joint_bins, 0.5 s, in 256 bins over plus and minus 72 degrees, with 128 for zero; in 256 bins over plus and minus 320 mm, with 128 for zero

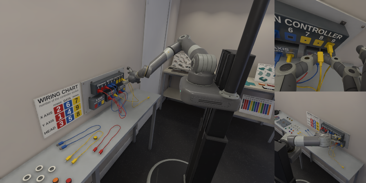R joints 80 75 62 130 39 -78 23, 615 -264 1072, 73 -44 -52, -30 -89 34, 8, tips 0 -16 175, 30 95 176, 0 15 177, -30 95 176. Torso joints 954. Base. Camera 250 907 1523, 19 -89 -41, -97 -23 6

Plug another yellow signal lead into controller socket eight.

126 130 128 125 129 129 126 0 128 128 128 128 128 128 128 128 128 128 128 128 127 128 128 128
